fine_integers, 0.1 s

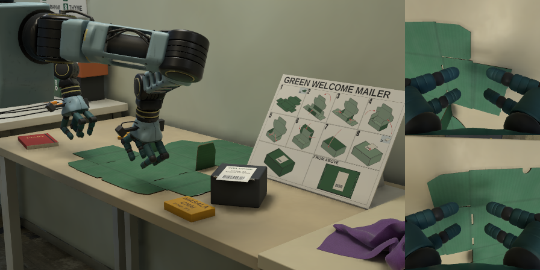R 341 -153 56, 2 20 -98, 2 98 20, 34, tips 19 -25 110, 19 25 109, -19 25 110, -19 -25 109. L 369 198 59, 0 -31 -95, 1 95 -31, 33, tips 19 25 109, 19 -24 109, -19 -24 109, -19 25 110. Base. Camera -624 -1462 524, 65 72 -23, 74 -67 -1
34072,-15334,5627,353,31099,3103,3415,1857,-2512,10951,1857,2523,10948,-1857,2525,10969,-1857,-2510,10941,36860,19812,5911,162,31005,-4884,3319,1858,2491,10914,1857,-2448,10909,-1857,-2449,10909,-1857,2453,10965,0,0,0

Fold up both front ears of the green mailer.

32288,-20112,4626,363,31171,3218,3422,1857,-2555,11016,1857,2569,10988,-1857,2588,11014,-1857,-2496,11020,33075,16943,4674,251,31188,-3296,3293,1858,2498,10895,1857,-2454,10904,-1857,-2455,10904,-1857,2430,10899,3,-10,-1
